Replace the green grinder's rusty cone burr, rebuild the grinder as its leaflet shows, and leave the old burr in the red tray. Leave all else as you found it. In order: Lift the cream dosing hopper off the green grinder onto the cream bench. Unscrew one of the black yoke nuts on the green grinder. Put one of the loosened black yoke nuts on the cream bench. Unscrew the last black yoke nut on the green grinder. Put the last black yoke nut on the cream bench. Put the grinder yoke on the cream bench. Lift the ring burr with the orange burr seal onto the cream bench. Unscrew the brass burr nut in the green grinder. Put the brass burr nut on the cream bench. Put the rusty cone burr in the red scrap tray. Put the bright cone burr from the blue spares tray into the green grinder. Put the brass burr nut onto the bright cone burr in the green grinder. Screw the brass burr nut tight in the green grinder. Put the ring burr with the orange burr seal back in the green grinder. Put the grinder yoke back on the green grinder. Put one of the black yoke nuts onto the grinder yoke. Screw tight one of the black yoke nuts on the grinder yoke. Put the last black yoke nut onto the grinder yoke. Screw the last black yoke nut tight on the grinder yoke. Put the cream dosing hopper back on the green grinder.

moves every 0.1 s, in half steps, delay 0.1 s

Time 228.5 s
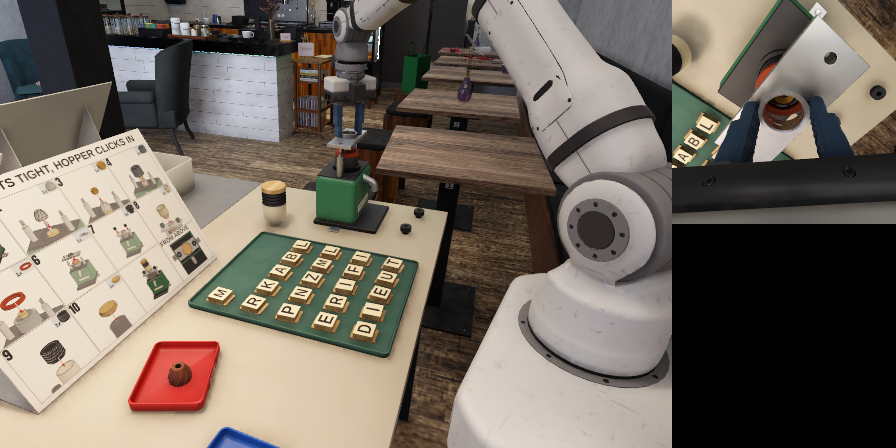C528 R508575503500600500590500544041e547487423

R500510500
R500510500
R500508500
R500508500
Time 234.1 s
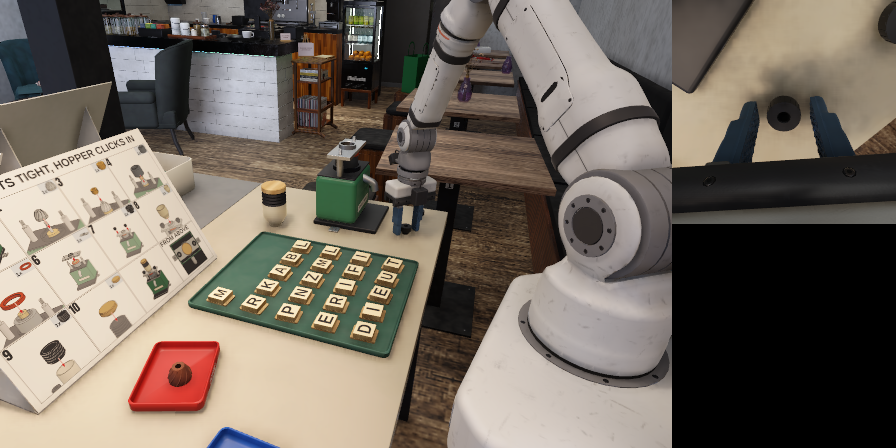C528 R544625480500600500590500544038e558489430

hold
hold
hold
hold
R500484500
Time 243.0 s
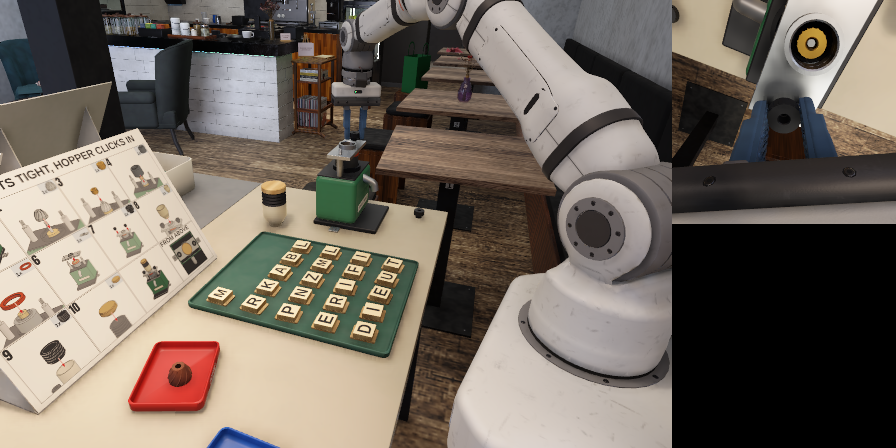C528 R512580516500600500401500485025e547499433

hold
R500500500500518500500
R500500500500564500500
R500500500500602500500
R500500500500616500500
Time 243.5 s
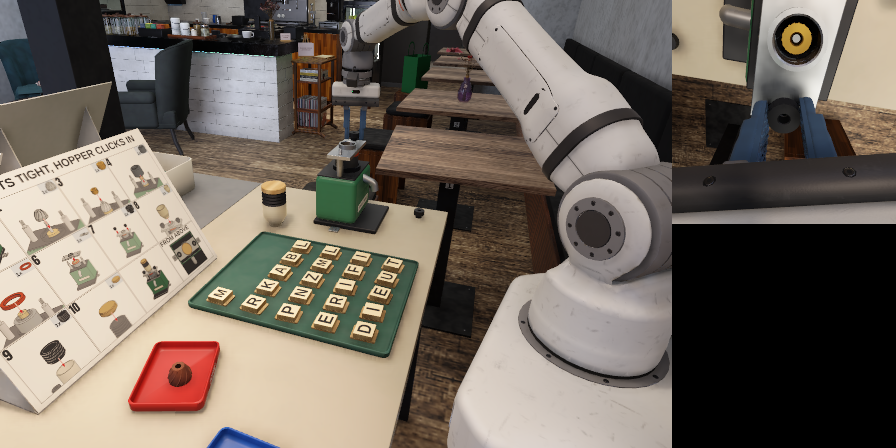C528 R512580516500600500404500527025e547499433

R500500500500618500500
R500500500502618501500
R500500500502618501500
R500500500499620502500
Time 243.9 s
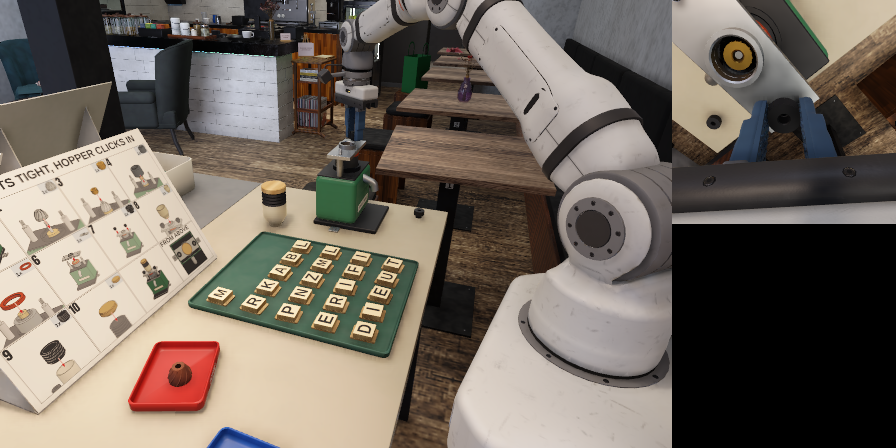C528 R512580516500600500461500592025e547499433

R500500500501620503500
R500500500502618501500
R500500500500618500500
R500500500500618500500
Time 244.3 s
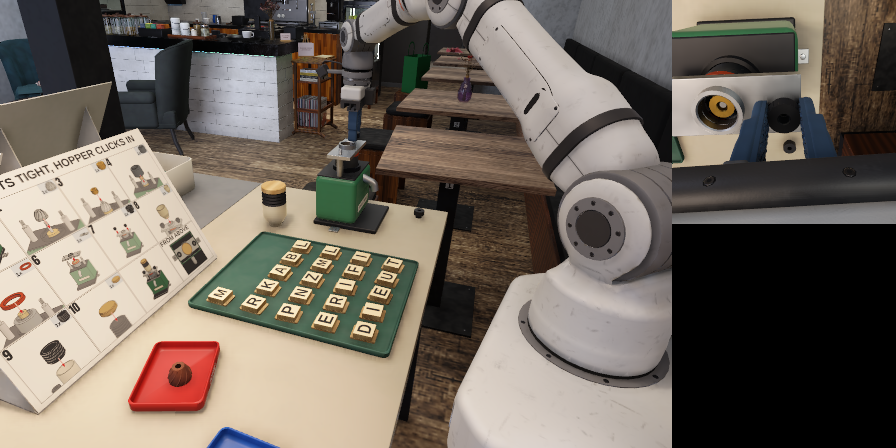C528 R512580516500600500548500588025e547499433

R500500500502618501500
R500500500502618501500
R500500500499618502500
R500500500499618502500
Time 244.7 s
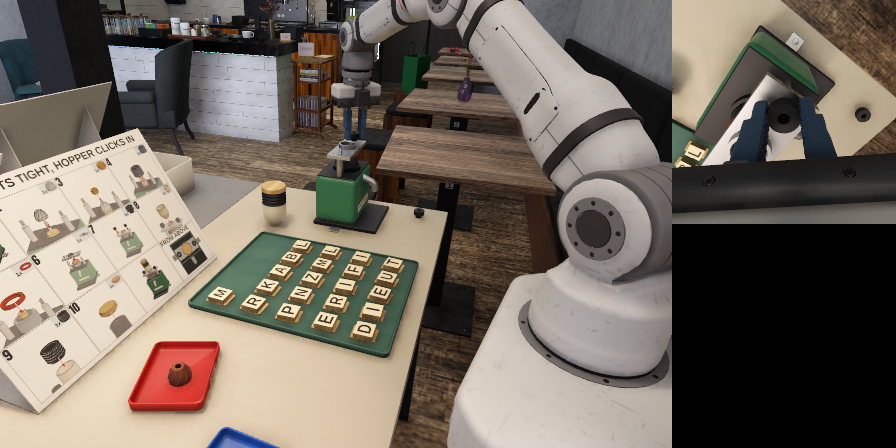C528 R512580516500600500598500518025e547498433

R500500500500618500500
R500500500502620501500
R500500500501620503500
R500500500501618503500
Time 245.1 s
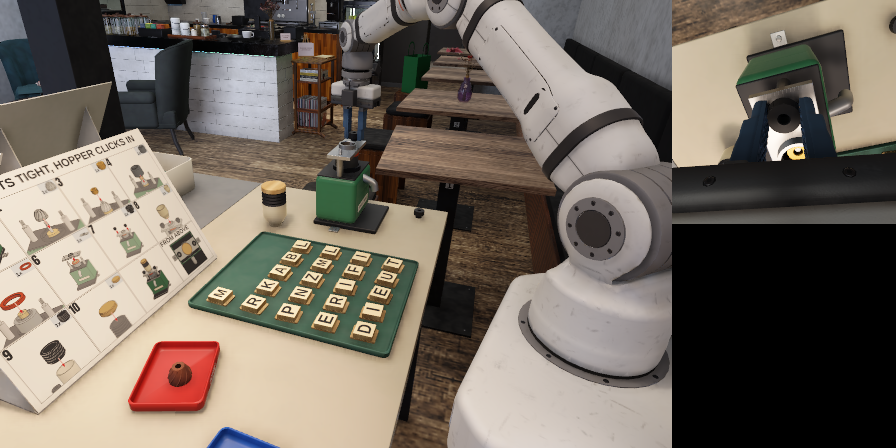C528 R512580516501600500575500434025e547499433

R500500500501618503500
R500500500501618503500
R500500500502618501500
R500500500502618501500
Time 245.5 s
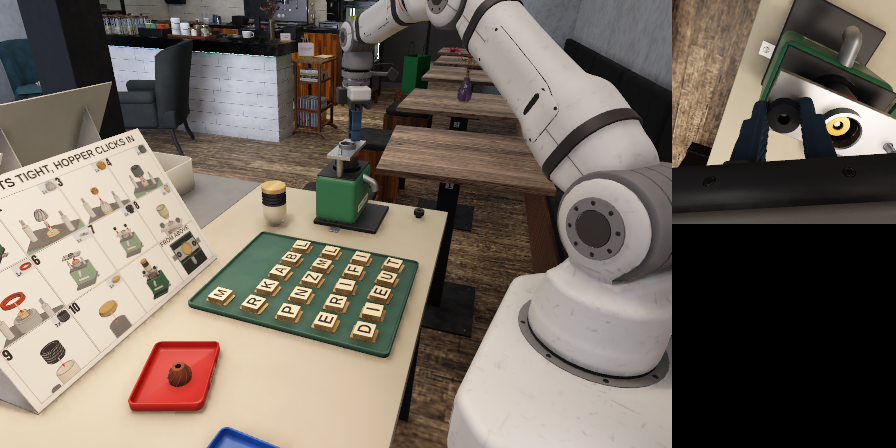C528 R512580516500600500495500400025e547499433

R500500500502618501500
R500500500502618501500
R500500500502600501500
R500500500502554501500
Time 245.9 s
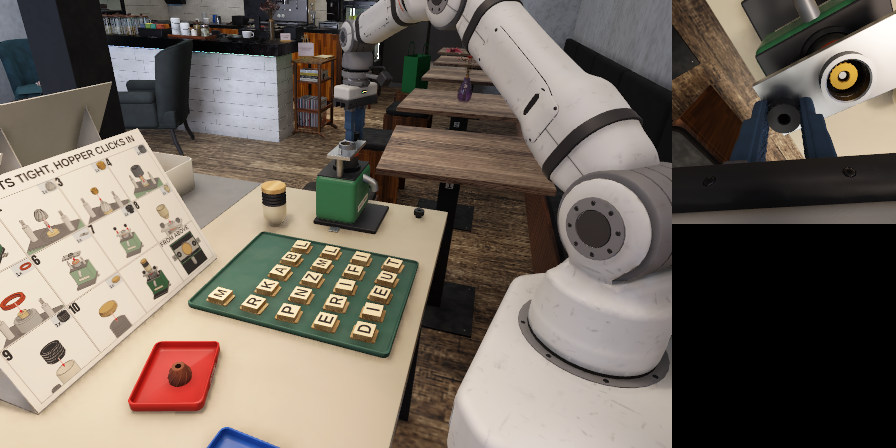C528 R512580516500600499422500437025e547499433

R500500500500516500500
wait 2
R500500500500500500514
R500500500500500500507
hold
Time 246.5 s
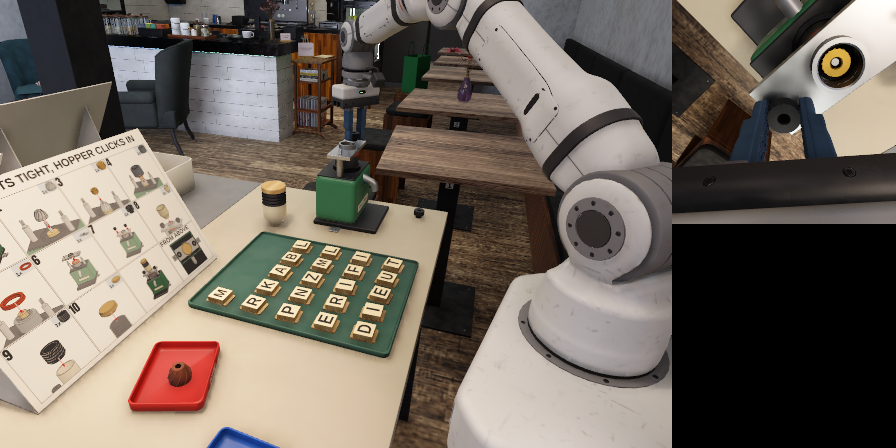C528 R512580516500600500418500443025e547499433

hold
R501498498500482500500
R501498498500436500500
R500500500500398500500
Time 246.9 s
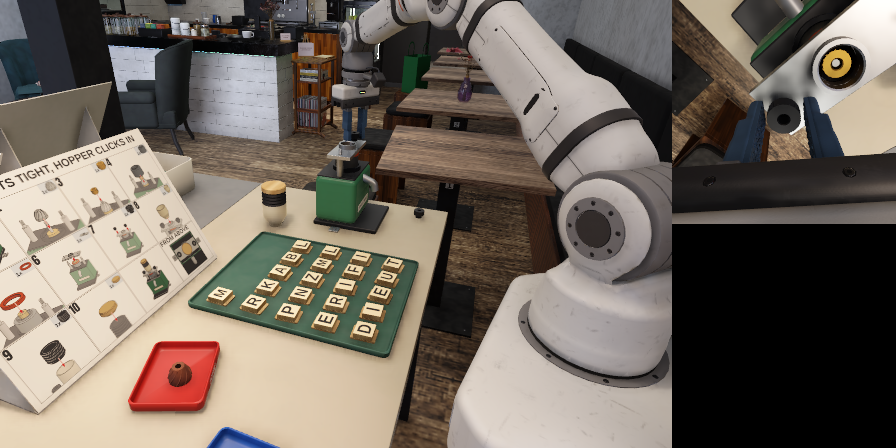C528 R512580516500600500425500433032e547499433

R500500500500384500500
R500500500500382500500
R500498500500382500500
R500500500500382500500
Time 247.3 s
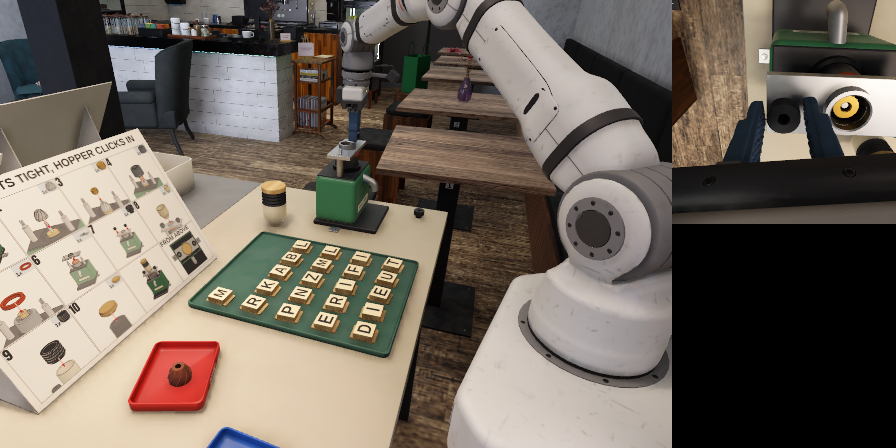C528 R512580516500600500503500400032e547499433

R500500500500380500500
R500500500500380500500
R500498500501382498500
R502500501501382498500
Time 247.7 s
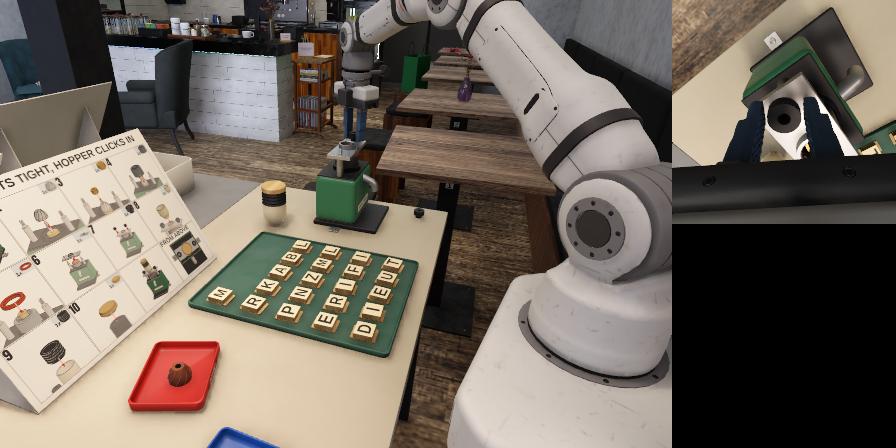C528 R512580516500600500580500440032e547499433

R501500498500382500500
R501500498500382500500
R500498500500382500500
R500498500500382500500
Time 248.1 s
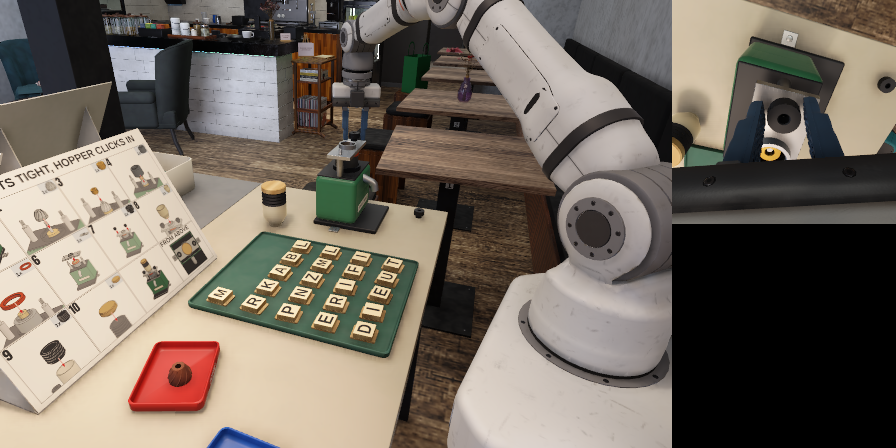C528 R512580516500600500597500525032e547498432

R500500500501382498500
R500500500501382498500
R500500500500382500500
R502500501500382500500
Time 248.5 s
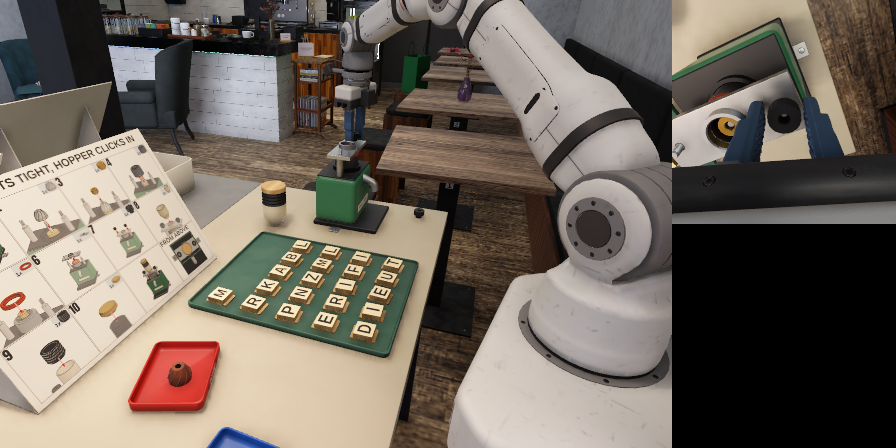C528 R512580516500600500541500591032e547498433

R503500499501382498500
R501498498501382498500
R498498499500382500500
R500500500500382500500
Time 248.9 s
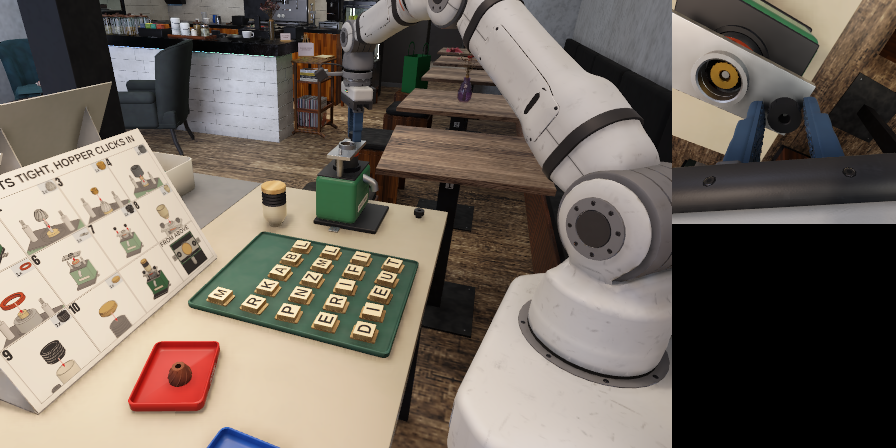C528 R512580516500600500454500589032e547498433

R500500500501382498500
R500500500501382498500
R500500500500380500500
R500500500500400500483
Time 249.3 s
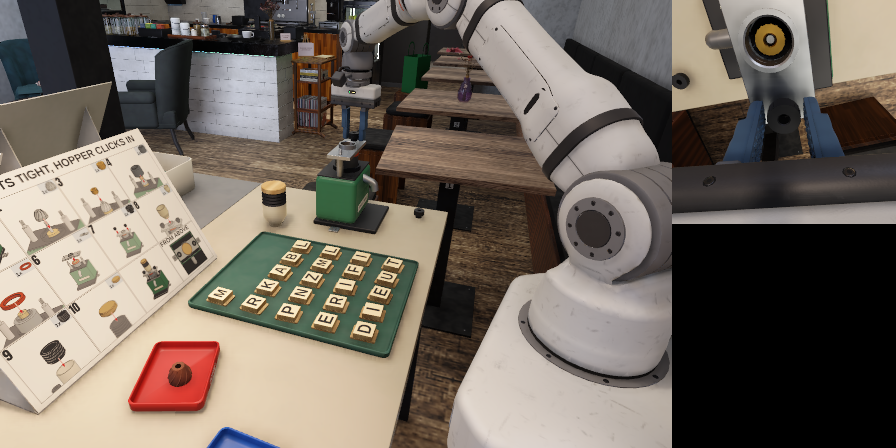C528 R512580516500600500402500520032e547499433

R500498500500446500500
hold
hold
hold
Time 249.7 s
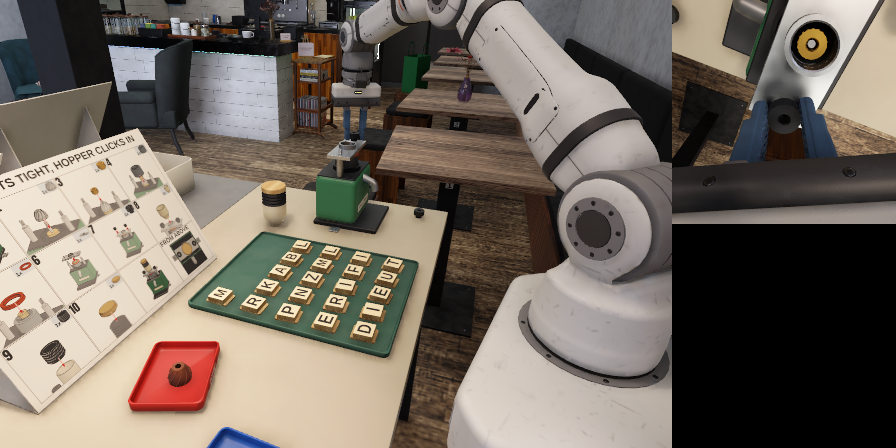C528 R512580516500600500401500484024e547499433

hold
R500500500500518500500
R500500500500564500500
R500500500500602500500
R500500500502616501500
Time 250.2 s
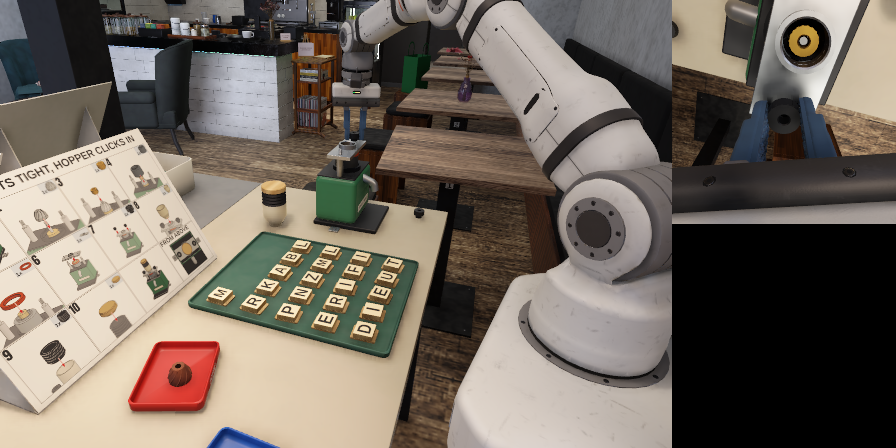C528 R512580516500600500401500517024e547499433

R500500500501618503500
R500500500501620503500
R500500500499620502500
R500500500500618500500
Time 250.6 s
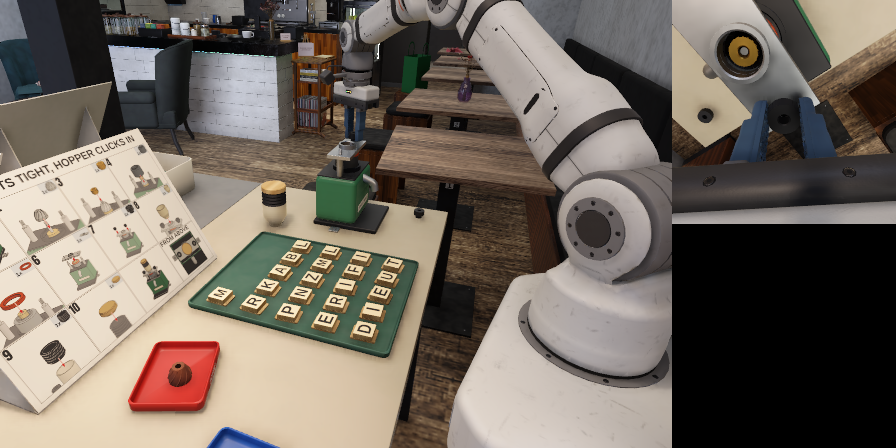C528 R512580516500600500452500587024e547499433

R500500500502618501500
R500500500502618501500
R500500500500618500500
R500500500502618501500
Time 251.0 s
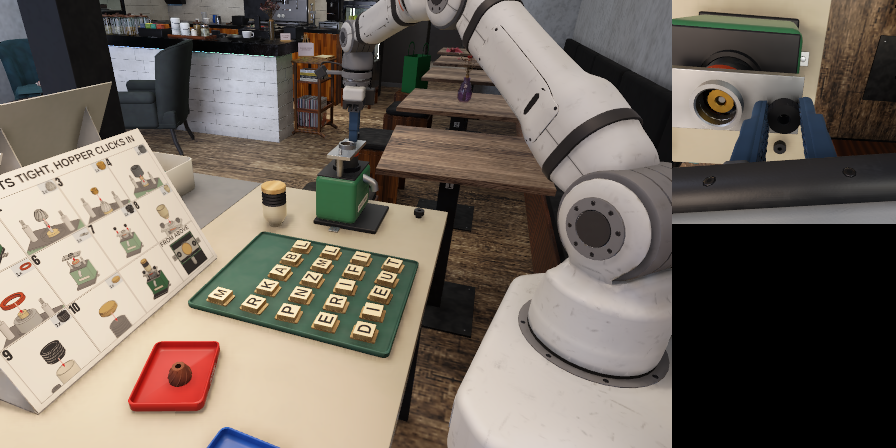C528 R512580516500600500538500593024e547499433

R500500500502618501500
R501500498499618502500
R501500498499618502500
R501500498499620502500
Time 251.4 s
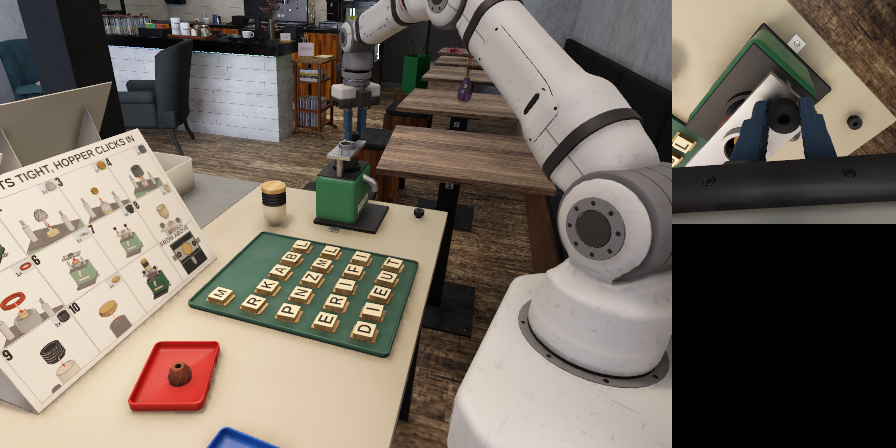C528 R512580516500600500596500529024e547498433

R501500498501620503500
R501500498501618503500
R500500500499618502500
R500500500499618502500
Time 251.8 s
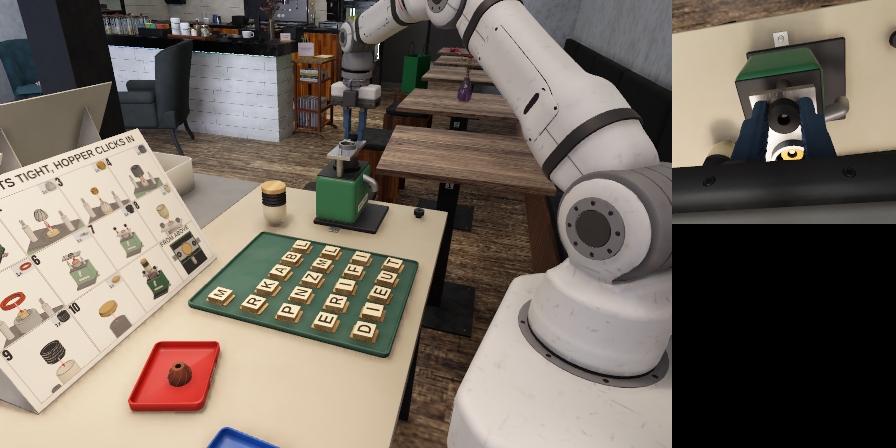C528 R512580516501600500582499443024e547499433

R500500500501618503500
R500500500501618503500
R500500500502618501500
R500500500502618501500
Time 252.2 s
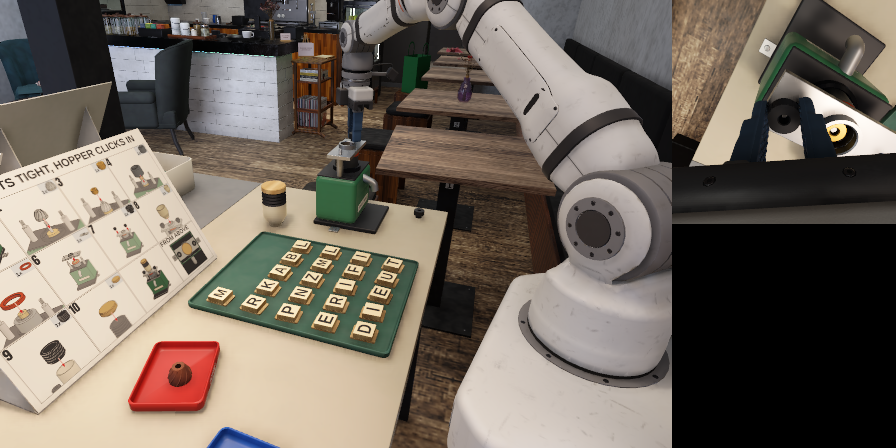C528 R512580516500600500507500400024e547499433

R500500500502620501500
R500500500502620501500
R500500500502600501500
R500500500500554500500
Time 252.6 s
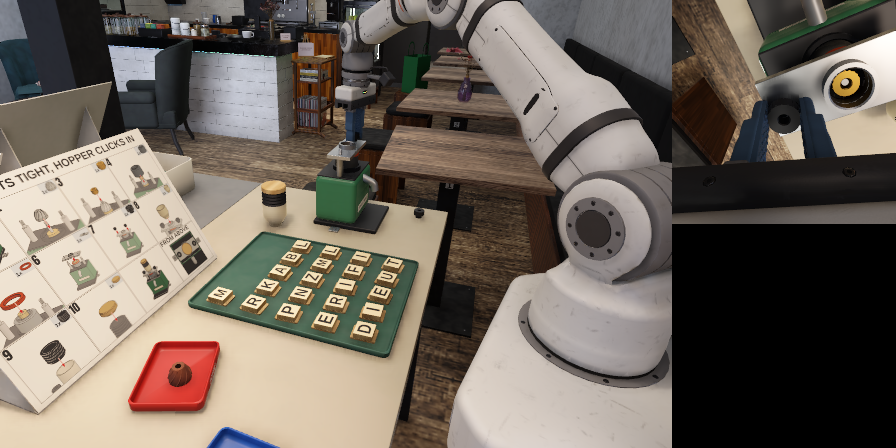C528 R512580516500600500427500432024e547499433

hold
hold
R500500500500500500515
R500500500500500500507
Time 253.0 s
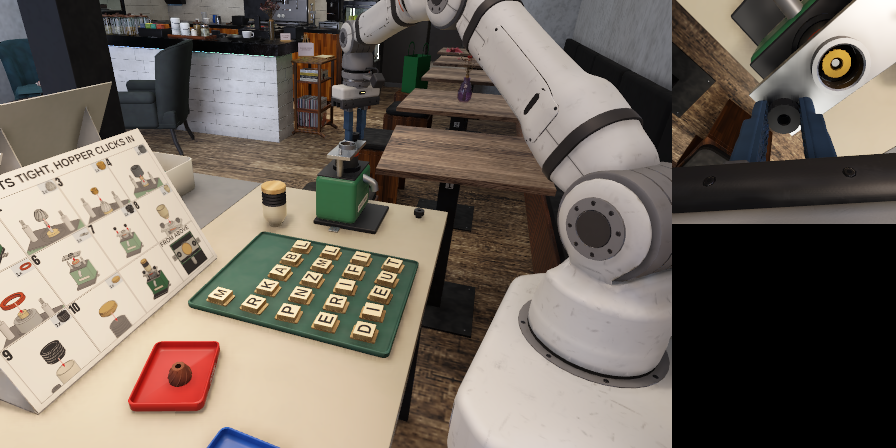C528 R512580516500600500418500443024e547499433

hold
hold
R500498500500496500500
R500498500500460500500
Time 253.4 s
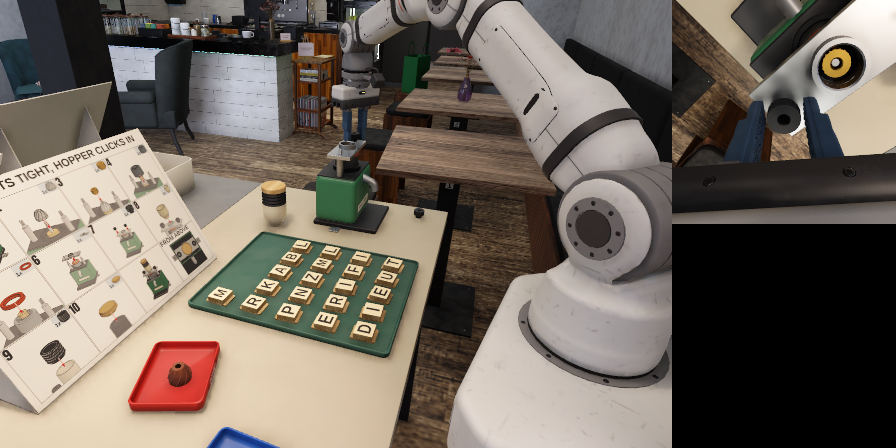C528 R512580516500600500418500442031e547499433

R500500500500414500500
R500500500500390500500
R500500500500384500500
R501500498500384500500
